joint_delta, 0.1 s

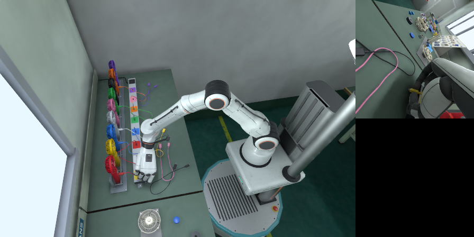R joints 21 41 96 -104 -64 42, 675 -68 10, 36 2 -93, 6 100 5, 1, tips 25 50 154, 26 82 156, 9 63 95, -14 59 85, -30 57 77. Torso joints 479. Base. Camera 615 476 1137, -15 -62 -77, -97 25 -1

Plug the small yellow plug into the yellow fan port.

R501506493500498500499t499502499i500498499m500500501r500500501l501500500 B500500500
